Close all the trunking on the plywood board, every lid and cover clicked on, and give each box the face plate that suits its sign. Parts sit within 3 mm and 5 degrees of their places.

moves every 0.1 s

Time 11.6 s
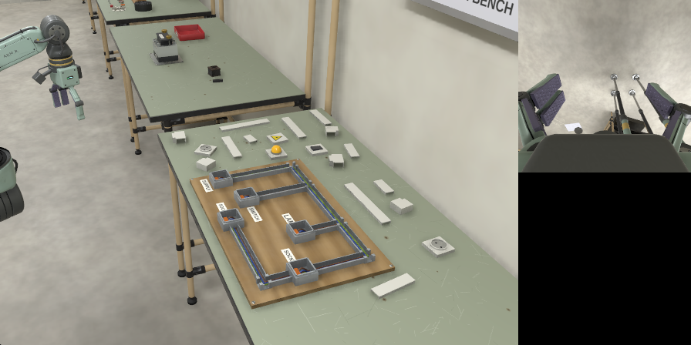C531 R361669607500600500566500425120e289639562

hold
Re500505503
Re501512508
hold
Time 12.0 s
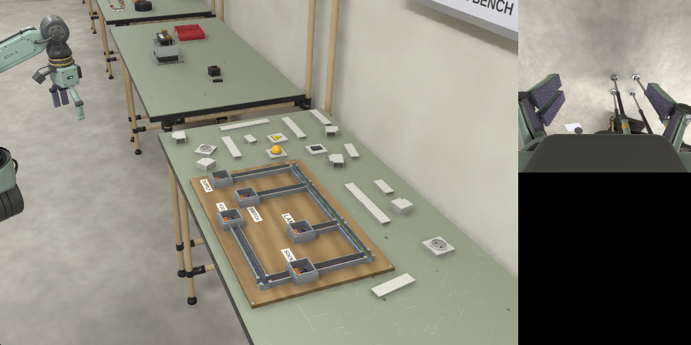C531 R361669608500600500566500425120e289641564

hold
hold
B501501499
B506503497
B513506494
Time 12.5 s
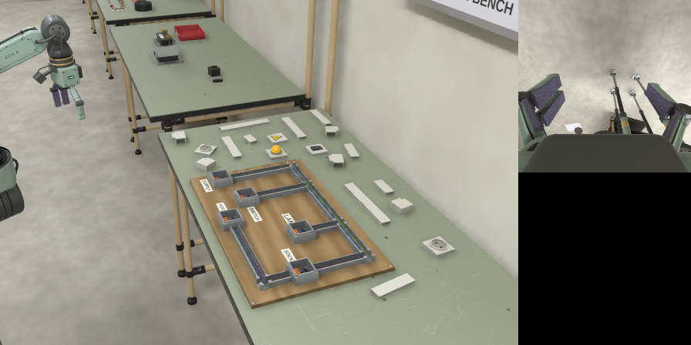C531 R362669608500600500566500425120e290642565

B521509490
B528512487
B534515484
B540518481
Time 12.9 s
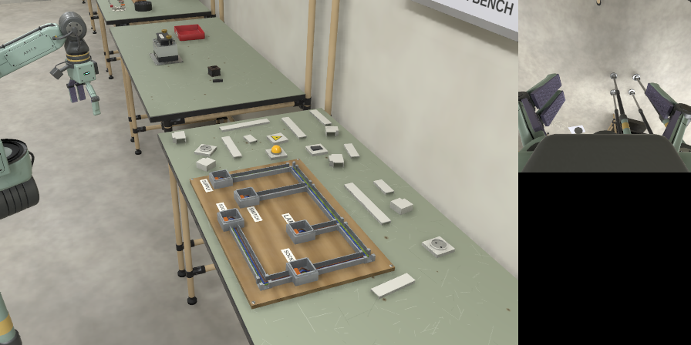C531 R373669617500600500563500422120e300642577

B545520478
B552522475
B555523474
B559525472
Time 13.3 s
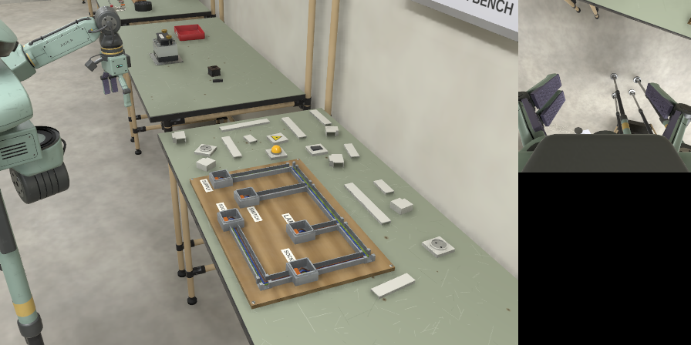C531 R395669633500600500557500418120e319642599

B560526471
B564527470
B565527469
B565527469
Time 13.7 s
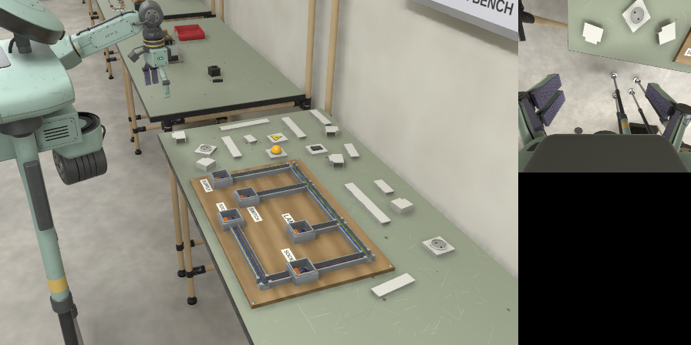C531 R423669651500600500549500413120e345642623

B564527469
B563527470
B561526471
B557524473
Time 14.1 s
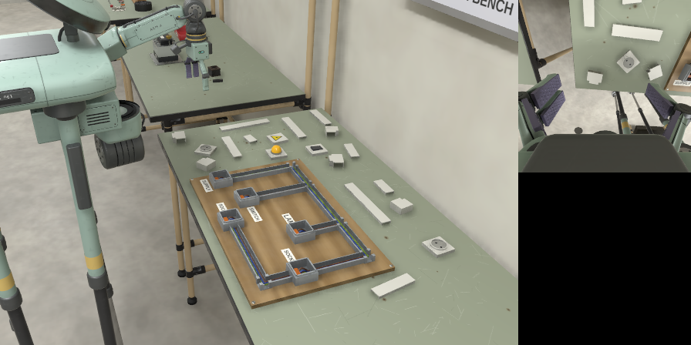C531 R454669666500600500541500409120e372642646

B554523474
B549521477
B543519479
B536516482
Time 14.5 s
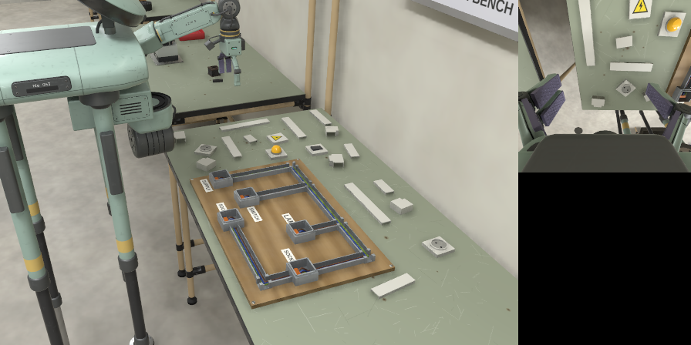C531 R479669676500600500534500406120e396642662

B530514485
B524511489
B517508492
B510504495
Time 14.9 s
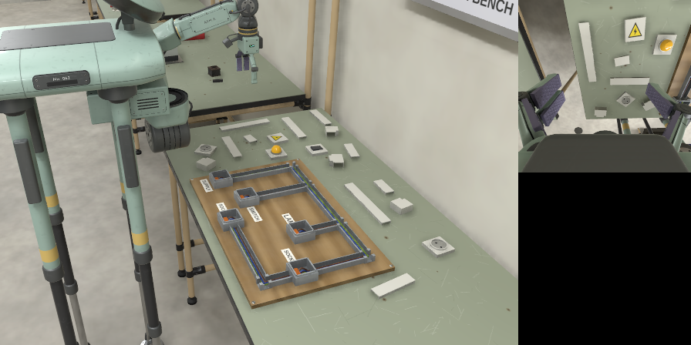C531 R492669681500600500531500405120e409642669

hold
hold
hold
hold
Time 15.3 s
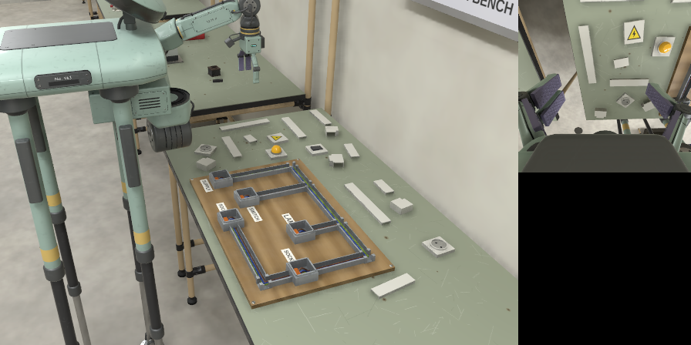C531 R493669680500600500530500405120e410642669

hold
R495505506500499500460e493496496
R489513513500497500460e486494492
R486529516500496500460e482505495
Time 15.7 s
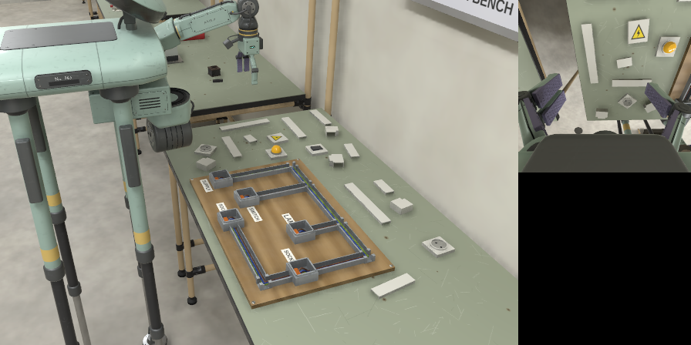C531 R491672683500600500532500405116e407641668

R486544517500496500460e481520501
R488553515500497500460e482527503
R490556511500497500460e485528503
R493554508500498500460e487526502
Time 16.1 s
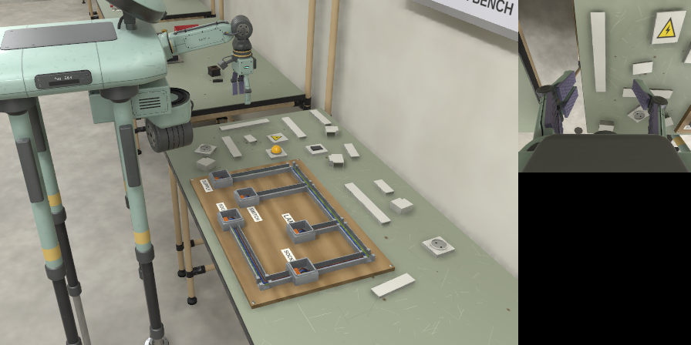C531 R485694690500600500537500407082e400651669

R495550506501499500460
R497536504501499500500
R498522502
R499509501
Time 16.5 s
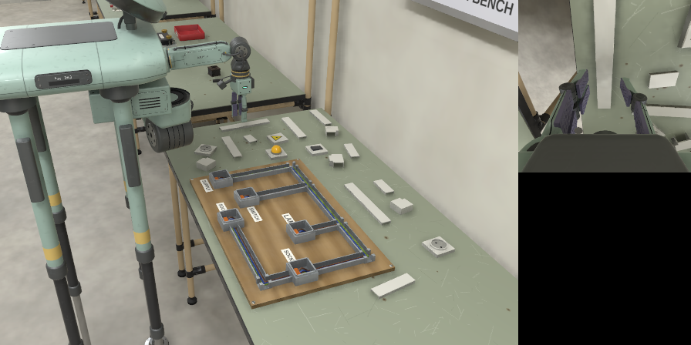C531 R484710692500600500539500408045e397660670

R500503500
hold
hold
R507508502
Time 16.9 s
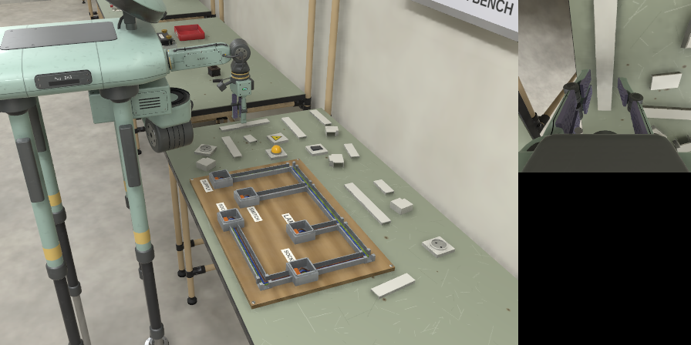C531 R484711692500600500539500408042e397660670

R512515505
R509515504
R502510501499500499495
R500505500500500499500
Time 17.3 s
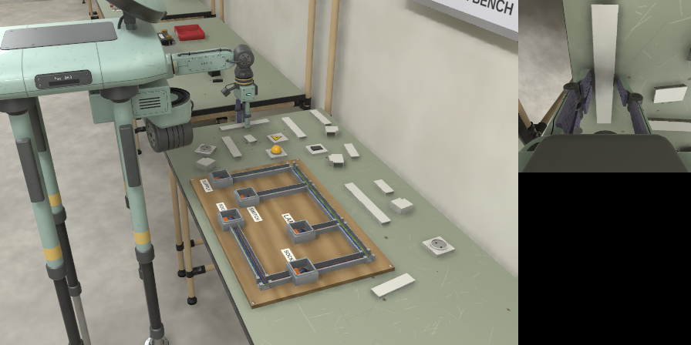C531 R487717693500600499539499408040e399663672

R500503500500500500478
hold
hold
hold
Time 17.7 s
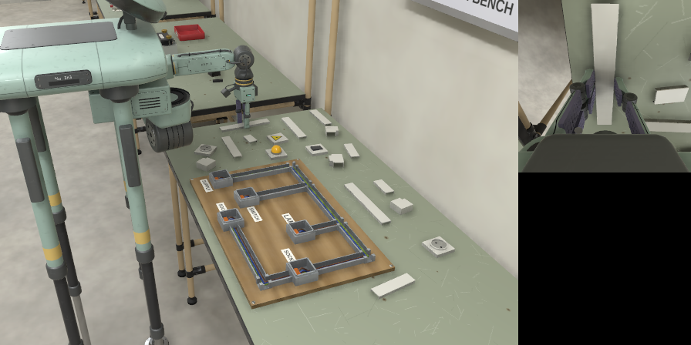C531 R487718693500600499539499408029e399664672

hold
hold
R500498500
R500490498e501492499
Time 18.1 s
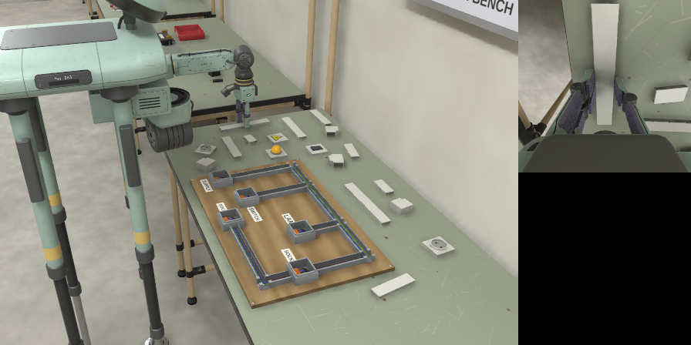C531 R487717693500600499539499408029e399664672

R501481494e500487498
R504473479e499484497
R506471462e501483497
R508481451500501500500e503486498
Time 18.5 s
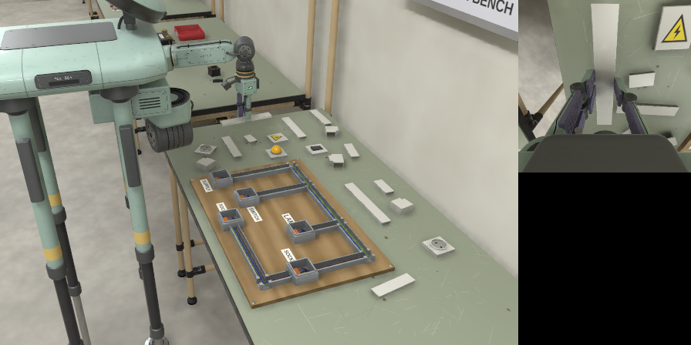C531 R489706681500600501539500408029e400657670

R509491445e504489499
R510497441499501500500e509490501
R510500442e513491503
R510500443499501500500e517490504
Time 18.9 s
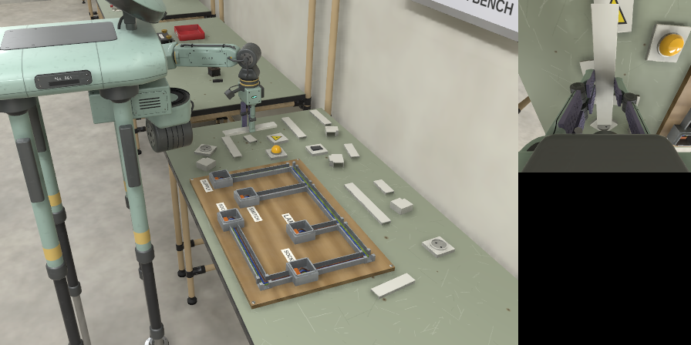C531 R493705656500600501537501407029e403652671

R510500443e522489505
R510500441499501500500e528487505
R510500441e534485504
R510501441499501500500
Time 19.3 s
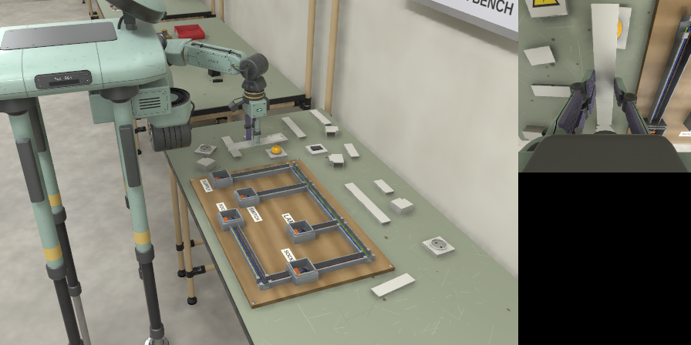C531 R497704630500600501536501407029e415646672

R510500442e548498508
R510500442e555501507
R510500444499501500500e561505505
R507500456e551504500
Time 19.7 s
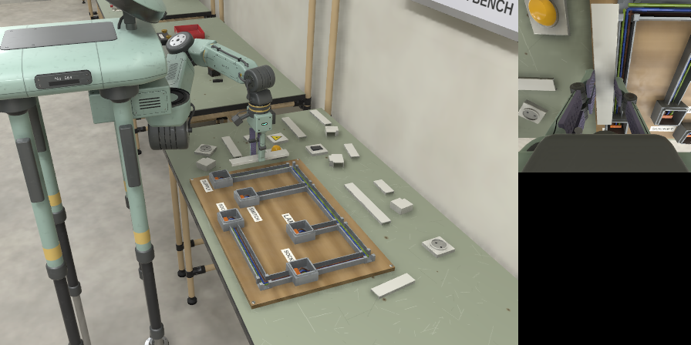C531 R500704606500600501535501406029e439644674

R505501470
R503503486
R501506496
hold
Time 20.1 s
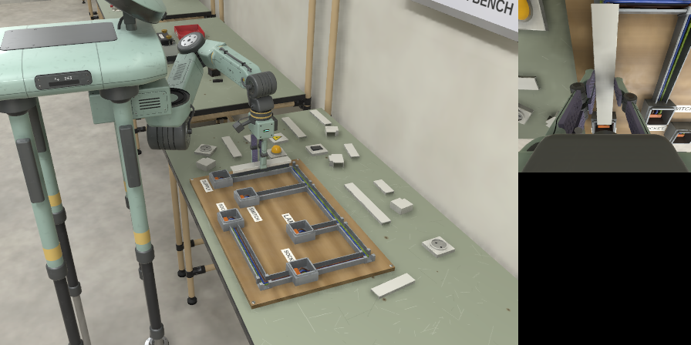C531 R501706601500600500535500406029e448644673

hold
hold
R500505500
R499510500500501500500
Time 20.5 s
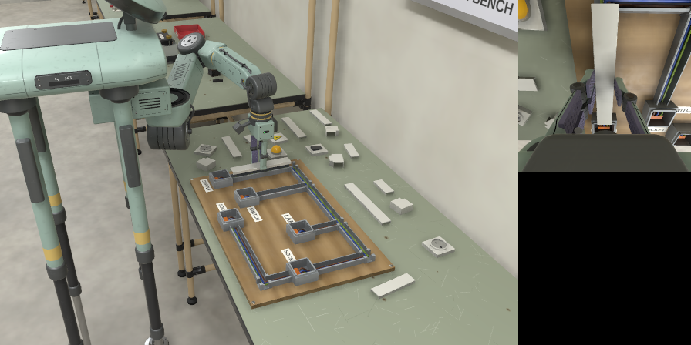C531 R501708601500600500535500406029e448645673

R497508499
R497504499
R498503500
R499505500
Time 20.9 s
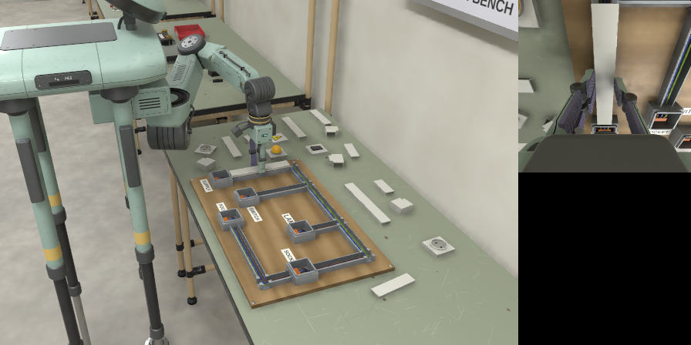C531 R500710600500600500534500406029e448646674

R500506500
R501506500
R500508500
R500510500
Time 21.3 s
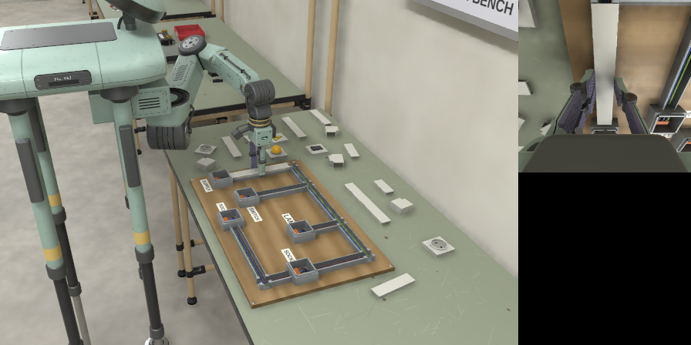C531 R500712600500600500534500406029e448647674

R500513500
R501514500
hold
R501513500
R501506500500500500500
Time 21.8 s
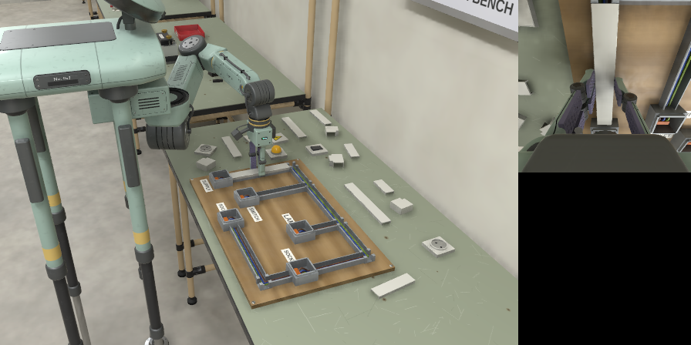C531 R500712600500600500534500406029e449647674

R501500500
R501498500
hold
hold
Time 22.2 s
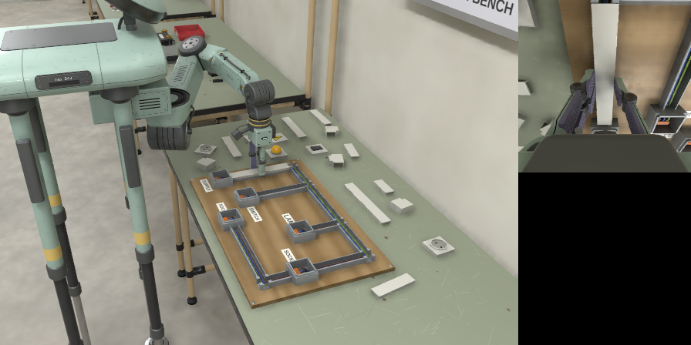C531 R500712600500600500534500406029e448647674

R501498500500500500510
hold
hold
hold
